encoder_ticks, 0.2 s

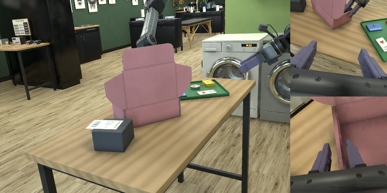R joints 19 48 -55 75 -27 8 -150, 467 -252 80, 39 59 -70, 83 -56 0, 36. L joints 43 49 -83 96 -20 11 -143, 440 77 207, 19 -82 -54, -98 -19 -4, 94. Torso joints 645. Base. Camera 1542 353 460, -79 -53 -30, -53 84 -9
2259,2590,1425,2896,1743,2142,336,36,2532,2609,1098,3135,1822,2173,426,94,645,0,0,2048

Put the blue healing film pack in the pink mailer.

2262,2580,1420,2880,1746,2145,331,0,2532,2609,1098,3135,1822,2173,426,94,645,0,0,2048
